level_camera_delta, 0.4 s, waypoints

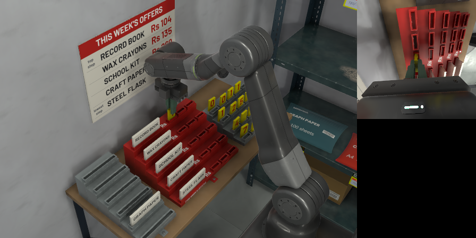R -26 954 1121, 0 100 0, 77 0 -64, 7. Base. Camera 1129, 0 67 75, 100 0 0

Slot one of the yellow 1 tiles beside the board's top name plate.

R500500500500500500515 B500500500
